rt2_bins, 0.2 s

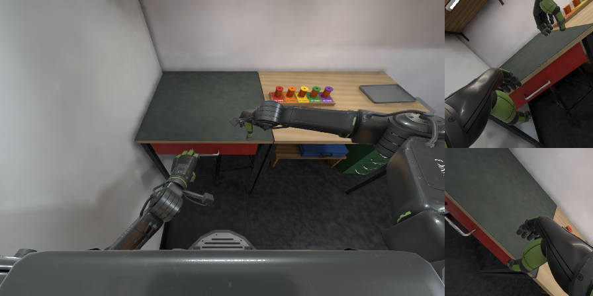R 546 -100 912, 4 1 -100, 97 24 4, 59, tips 15 10 124, 21 84 125, 4 84 125, -13 85 122, -28 87 109. L 381 107 882, 42 -5 -90, -90 10 -43, 60, tips 15 -9 124, 21 -84 126, 4 -84 125, -13 -85 122, -27 -86 109. Base. Head 0 54. Camera 93 0 1416, 58 0 -81, 0 -100 0

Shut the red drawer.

0 128 128 128 128 128 128 97 128 128 128 128 128 128 128 128 128 128 128 128 128 128 128 128 128 128 128 128 128 94 128 128 128 128 128 128 128 128 128 128 128 128 128 128 128 92 128 128 128 128
